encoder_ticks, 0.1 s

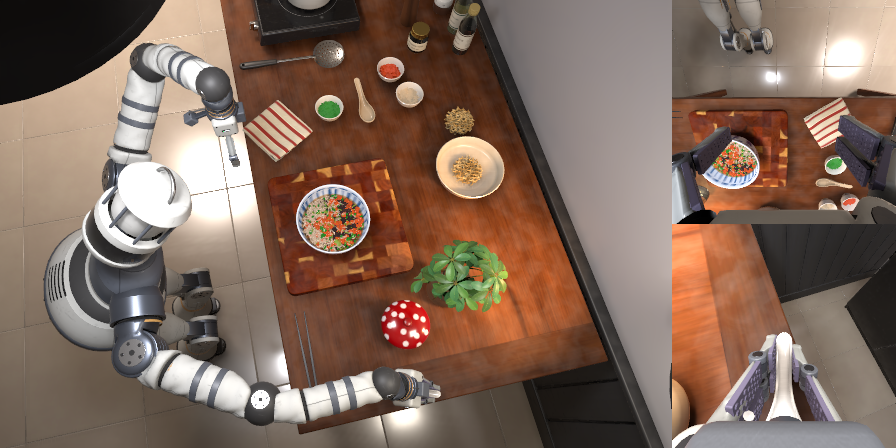R joints 120 38 78 41 -97 -53 27, 694 -440 34, 55 -19 -81, -33 -95 0, 16. L joints 170 48 81 98 131 114 -124, 334 231 291, 0 0 -100, 0 100 0, 120. Torso joints 349. Camera 423 -422 1382, 10 33 -94, 98 -22 2
3418,2484,2939,2519,949,1440,2356,16,3978,2591,2969,3162,3541,3349,642,120,349

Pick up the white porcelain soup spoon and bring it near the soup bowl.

3428,2487,2937,2529,947,1432,2362,0,3978,2591,2969,3162,3541,3349,642,120,349
